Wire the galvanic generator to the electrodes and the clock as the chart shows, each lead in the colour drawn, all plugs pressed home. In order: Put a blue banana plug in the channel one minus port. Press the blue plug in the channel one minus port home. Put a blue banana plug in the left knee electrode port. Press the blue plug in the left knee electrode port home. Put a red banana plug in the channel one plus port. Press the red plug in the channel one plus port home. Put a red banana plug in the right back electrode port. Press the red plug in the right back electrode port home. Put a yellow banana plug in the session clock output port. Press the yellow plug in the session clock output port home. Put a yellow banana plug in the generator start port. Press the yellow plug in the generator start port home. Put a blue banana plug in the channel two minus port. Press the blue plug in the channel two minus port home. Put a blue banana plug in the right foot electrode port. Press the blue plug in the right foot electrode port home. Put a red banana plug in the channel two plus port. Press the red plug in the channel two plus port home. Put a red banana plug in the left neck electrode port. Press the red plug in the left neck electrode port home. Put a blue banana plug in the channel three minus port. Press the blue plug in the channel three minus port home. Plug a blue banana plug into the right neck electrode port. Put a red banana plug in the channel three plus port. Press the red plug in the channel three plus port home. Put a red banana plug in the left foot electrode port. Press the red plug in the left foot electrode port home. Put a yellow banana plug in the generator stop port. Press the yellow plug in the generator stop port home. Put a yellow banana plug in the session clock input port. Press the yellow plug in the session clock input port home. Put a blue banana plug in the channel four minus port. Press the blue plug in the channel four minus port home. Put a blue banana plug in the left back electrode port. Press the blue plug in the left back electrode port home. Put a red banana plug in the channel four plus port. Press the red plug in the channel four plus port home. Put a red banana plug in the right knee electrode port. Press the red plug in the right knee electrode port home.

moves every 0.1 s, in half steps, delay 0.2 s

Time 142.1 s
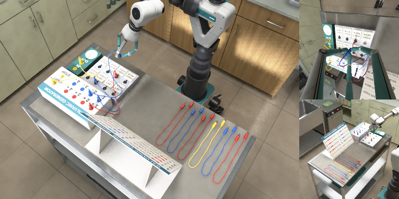C556 R462735474458591507543527414011t500490698i512507699m491506698e459663552

R396522556498506527500e479544569
R409552550497506525500m519486491
R430580541497506525500t500516494i477487489m522485489
R457604526497506523500t500515495i478488490m520486490
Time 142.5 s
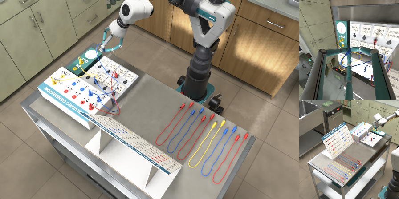C556 R439738485444583507535532412011t500490698i512507699m491506698e455672567

R480614513498504521500t500513495i480489490m519487491
R496608505499502514500e480550481
R504590501e484540485
R504556500e490526492
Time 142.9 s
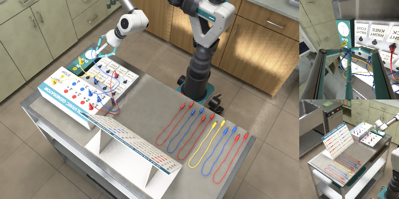C556 R433754489436576508529534411011t500490698i512507699m491506698e451680568

Re495514502
hold
hold
hold
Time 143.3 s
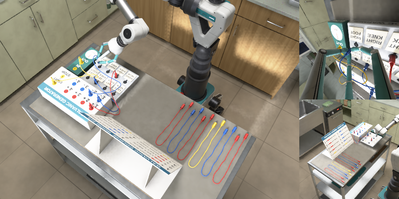C556 R433764489434575508528534410011t500489698i512507698m491505698e450685565

hold
hold
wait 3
R503508499496504499500
R503518497494506498500
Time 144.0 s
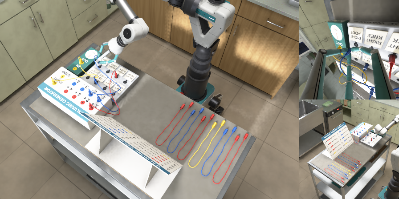C556 R433764489434575508528534410011t500489698i512507698m491505698e450685565

R503524497494506498500
R503518497
R503510499
R503506499t500513496i479489491m518486492
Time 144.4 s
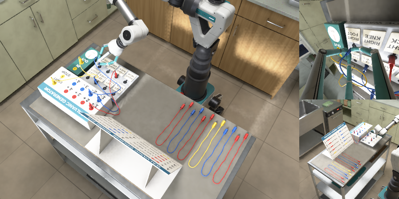C556 R433768488435576508526532409011t500489698i512507698m491505698e449686565

R504512501
R504516501
R504512500
Rt500515495i481490491m521488490
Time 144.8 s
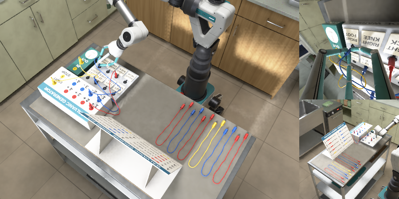C556 R433770488435576508526531409010t500489698i511506698m491504698e449687564

R500502500t500518493i479488489m525487488
Rt500520492i476486488m528486486
Rt500521491i475485487m529485485
R500502500t500520492
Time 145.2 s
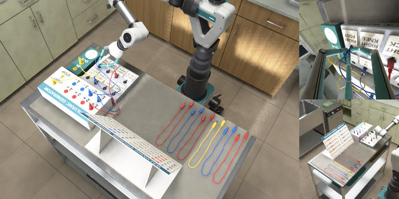C556 R433771488435576508526531409009t500489698i509506697m490503698e448688564

R500508500
R500514500
R500518500
Rt500515495i481488491m522489490
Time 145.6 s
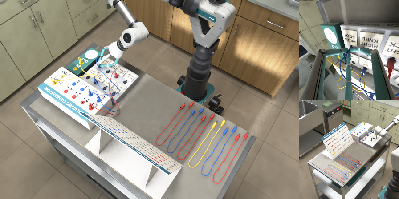C556 R433771488435576508526531409008t500490698i509506697m491503698e448688564

R501504503t500506498i494497498m508497497
R501496503t500501500i501501501m500501500
R499494502t500500499i502502501m500501500
R499492502501500498500t500499500i503502501m500501500
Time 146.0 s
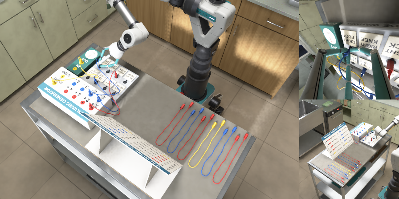C556 R433772488435576507526531409009t500488698i509505697m489503698e448689564

R497488501500500485500i502501500
R496482500497498471500
R493474501495498459500e508492561
R492470503494498455500
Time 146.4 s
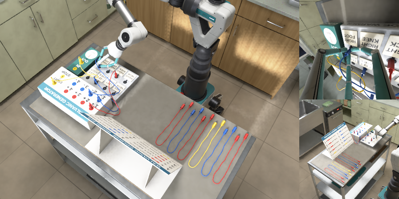C556 R433771488439579508527530409014t500487698i512508698m488505699e448689565

R490466503495498453500
R491466501495498453500
R491474501495498453500
R496484500494500455500i499499500
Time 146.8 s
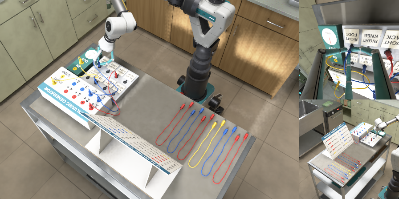C556 R432767489466594504536517408014t500487698i512507697m488505699e450687576

R498492499495500468500t500498500i501500501m496503500
Rt500497501m495504501
Ri502501502m495505501
Rt500498501i502501501
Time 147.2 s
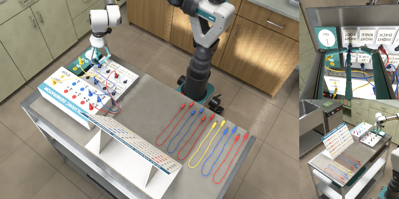C556 R432766488487599501539506408017t500485699i512507698m486507699e450688579

Rm498503500
Rt500499500
Rm499501500
Ri501500500
Rm500499500
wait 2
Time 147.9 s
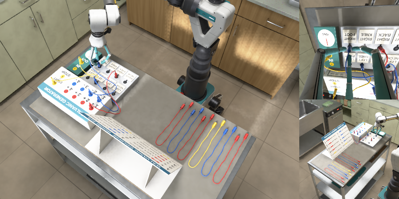C556 R433766488487599501539506408023t500483699i515508699m484510699e450688579

Rm501499500
Rm501499501
Rm501498501
Rm500499500
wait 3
R501498503t500501500i499500500m501499500
Rt500504500i496498500m504498500
R501498503t500504500
Rt500504500i496498500m504498500
Rt500504500i496498500m504498500
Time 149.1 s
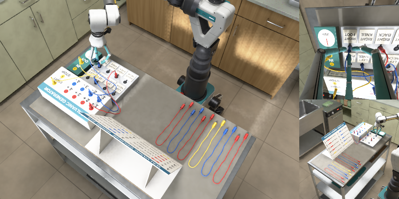C556 R432766488487599501539506408017t500486699i513507699m487507699e450688579

Rt500504500i496498500m504497500
R502496501t500504500i496498500m504497500
Rt500504500i496498500m504497500
Rt500501500i499499500m502499500
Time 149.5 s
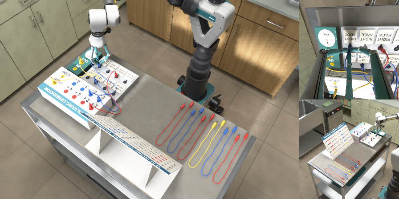C556 R432766489487599501539506408007t500490699i509505699m492505700e450688579

Rt500506498i493496497m508496497
Rt500508497i490494496m511494495
R502500501
R504508501t500506498i493496498m508494497
R504520501t500505498i494497498m507495497
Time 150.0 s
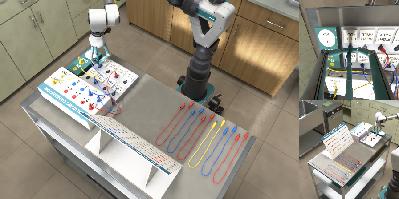C556 R432765489487599501539506408003t500492699i506504699m493504700e450688579

R504530501t500506498i493496498m508495497
R502536501t500507498i493496498
Ri492496498m510495496
R501524503
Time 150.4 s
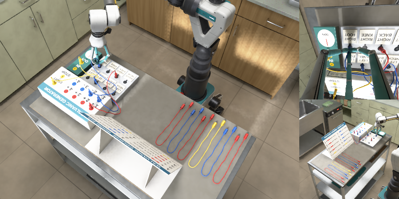C556 R432766488486599500539506408003t500492699i506503698m493504700e450689579

R499524504503500499500t500508497
hold
hold
R500514504t500507498i494497499m509496497e500500500
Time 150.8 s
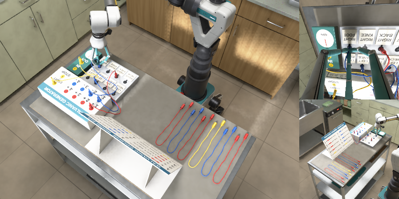C556 R433768488486599500539506408003t500491699i506502697m493503699e450690579

R500506504t500500499i500501500m502500499e501498503
R500502504t500494500i507505502m495504500e501498503
R500498504t500491501i509506502m492505501e500502504
R503496503t500492501i510506503m491505501e501498503
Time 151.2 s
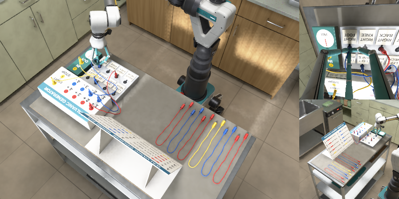C556 R432768488486599501539506408004t500491699i506503697m493504699e450689579

R504490501i509505502
R506468500t500499500i502501500m496502500
R504444500
R505416498500498500500i498499500
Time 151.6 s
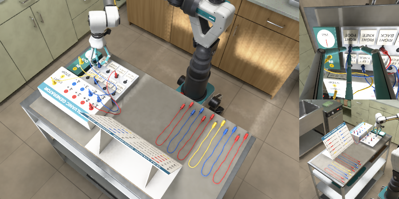C556 R432768489487599501539506408024t500482700i516509700m485509700e450689579

R508396497503494499500
R520384488504486495500m500499500e512454481
R539384479507480494500m501499500e513446467
R567402462507476492500m502499500e514444454
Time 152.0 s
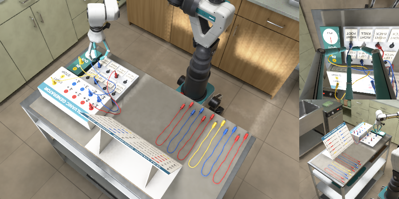C556 R432756489487599501540507409024t500482700i515509700m483510700e451685579

R592428448507476492500e513448441
R606458439507476492500
R614480436507476492500
R616494434507474492500
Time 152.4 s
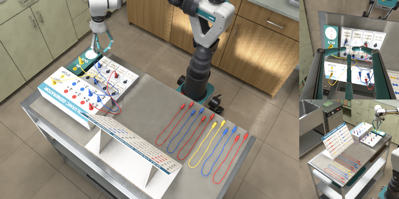C556 R444737482491600504553508416023t500482700i515509700m484509700e454673569

R619498433506474491500e513476419
R619498433506476490500e517474419
R619498433504476489500e521476416
R619498433504476489500e521484414
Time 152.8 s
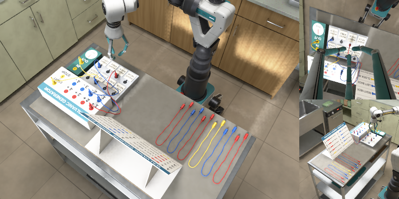C556 R462736472494600507565509424023t500482700i515509700m484509700e456669558

R618500435504476491500e525488411
R618498435504476491500e529490410
R617498433504476491500e534490408
R619498433504474489500e537496407
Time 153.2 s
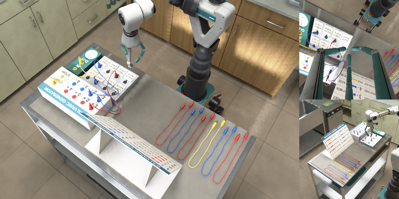C556 R482736460499600510575508435023t500482700i515509700m484509700e460664542

R617498433504474489500e540502406
R618502435503476488500e543506407
R616508434503476488500e544512410
R615524438503476488500e546518413
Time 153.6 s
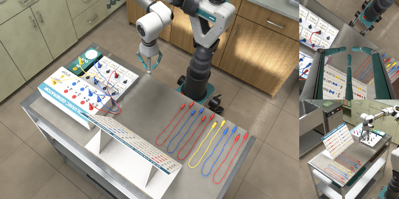C556 R505736447503599513586504449023t500482700i515509700m484509700e470663520

R611540439502476490500
R602562444502476490500
R591578450500476489500
R577596458501476487500e524566430
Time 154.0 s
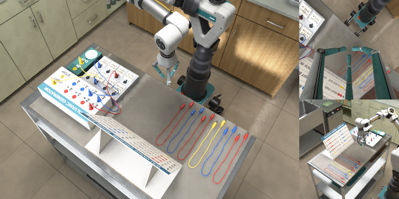C556 R525741436507598516593499462023t500482700i515509700m484509700e479667504

R566608464501476487500e519568441
R550616471501476487500e514572448
R539616477500478489500
R525608486499482491500
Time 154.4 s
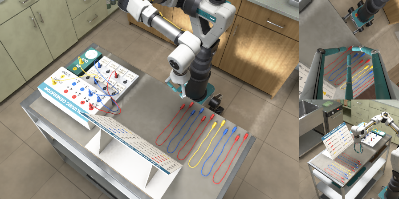C556 R537755430511598518596494474023t500482700i515509700m484509700e482675494

R516590493499486493500
R507558499
R504526500
hold
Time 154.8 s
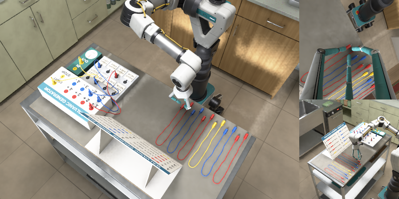C556 R543776426515597521598488487023t500482700i515509700m484509700e483690487

hold
hold
hold
hold
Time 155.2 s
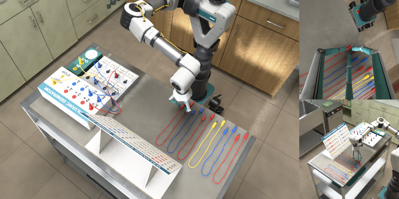C556 R543778426515597520598487487023t500482700i515509700m484509700e483690487

R500510506500504500500
R498522510500506500500e491506505
R498528510500506500500
R502522505
R507512505
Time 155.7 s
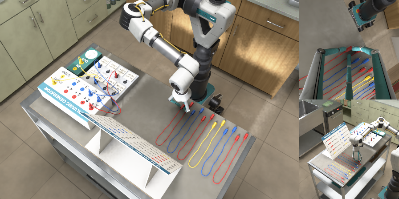C556 R542780427516597520598487485023t500482700i515509700m484509700e482691488

R510508508
hold
hold
hold
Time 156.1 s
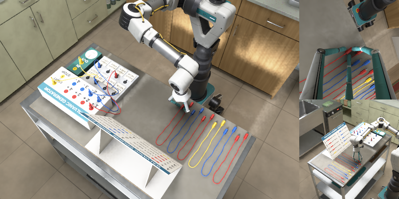C556 R543783428516597520598487484023t500482700i515508699m484509700e481691488

Rt500503500i501501501m502499500
Rt500506500m504498500
Rm504498500
Rt500506500m504497500
Rt500502500m504497500
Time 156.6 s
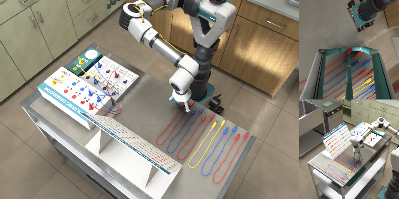C556 R543783429516597520598487484018t500487700i515509699m487508700e481691488

Rt500503499i498499500m503498499
Ri497498499m504498498
Rm503498498
hold
Rt500503499
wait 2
R502482501t500508497i490495498m510494496
R502462501497498501500t500511496i487493496m514492495
